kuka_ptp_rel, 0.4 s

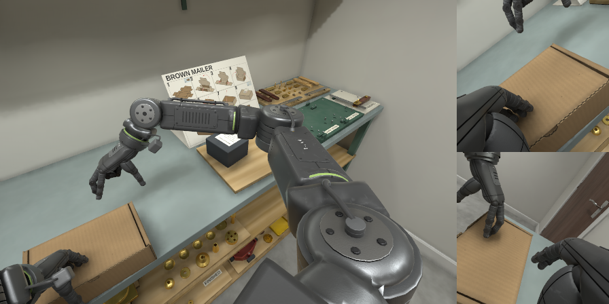R joints 76 53 -74 95 109 -61 -29, 526 -153 153, -10 16 -98, 40 91 10, 81, tips 11 -11 103, 20 87 105, 5 87 106, -8 33 56, -17 32 52. L joints 103 31 -114 124 58 -54 90, 425 4 95, -18 -13 -97, -93 35 13, 81, tips 13 9 104, 18 -88 105, 4 -88 105, -11 -88 102, -23 -86 86. Torso joints 673. Base. Head -50 40. Camera 109 -66 553, 49 -59 -64, -77 -64 0

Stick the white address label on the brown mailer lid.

R: PTP_REL {A1 -0.68, A2 0.91, A3 0.64, A4 0.53, A5 0.54, A6 1.06, A7 -1.24}
R: SET_thumb({thumb_x 1.5, thumb_y 4.8, thumb_z 2.1})
R: SET_index({index_x 0.0, index_y -3.6, index_z 1.4})
R: SET_middle({middle_x 0.1, middle_y -5.3, middle_z 0.2})
R: SET_ring({ring_x -1.0, ring_y -0.2, ring_z 0.2})
R: SET_little({little_x -1.2, little_y -0.7, little_z 0.2})
L: PTP_REL {A1 0.60, A2 0.15, A3 0.30, A4 0.13, A5 0.91, A6 -0.12, A7 -0.41}
L: SET_middle({middle_x -1.2, middle_y 1.0, middle_z 0.0})
